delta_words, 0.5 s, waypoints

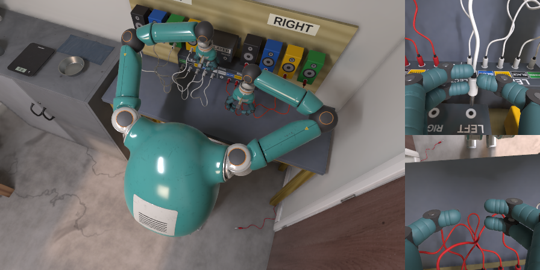R 166 950 613, -9 99 -7, -93 -6 37, 26, tips 0 -22 129, 12 21 130, -12 21 130. L 27 875 808, 7 98 17, -92 0 38, 4, tips 0 13 130, 12 -7 131, -12 -10 132. Base. Camera 1978, 1 89 46, 100 -1 0

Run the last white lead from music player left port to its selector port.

R right 68 down 36 near 74 tipnear 7 tipright 1 open 1t500499500i500500500m500500500 L right 2 away 2 tipnear 1 close 4t500489494i500509495m500510495 B500500500
